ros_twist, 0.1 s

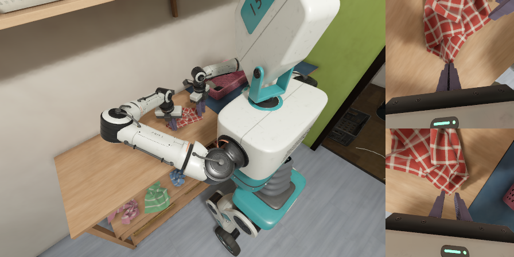R 466 -75 46, 0 -1 -100, 23 -97 1, 28. L 476 123 56, 8 -10 -99, -72 -69 1, 2. Base. Camera -118 419 773, 54 -38 -75, -66 -75 -9

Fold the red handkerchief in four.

right_twist: {linear: {x: 0.001, y: 0.011, z: -0.008}, angular: {x: 0.00, y: 0.00, z: 0.00}}
right_gripper: {position: 0.028}
left_twist: {linear: {x: -0.002, y: 0.015, z: 0.000}, angular: {x: 0.00, y: 0.00, z: -0.04}}
left_gripper: {position: 0.005}
cmd_vel: {linear: {x: 0.000, y: 0.000}, angular: {z: 0.00}}
